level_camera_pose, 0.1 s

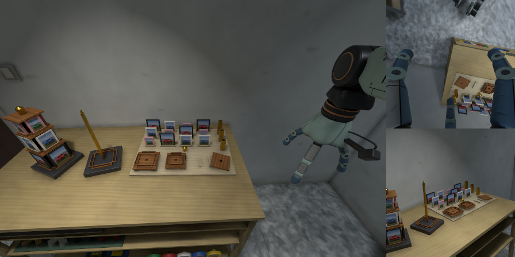R 314 340 300, 0 100 0, -96 0 28, 142, tips 0 -82 147, 71 41 147, -71 41 147. Base. Head 16 37. Camera 683, 0 60 80, 100 0 0
R579585325500600500404500528142t500500500i500500500m500500500 B500500500 E500500

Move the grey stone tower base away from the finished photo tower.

R579579325
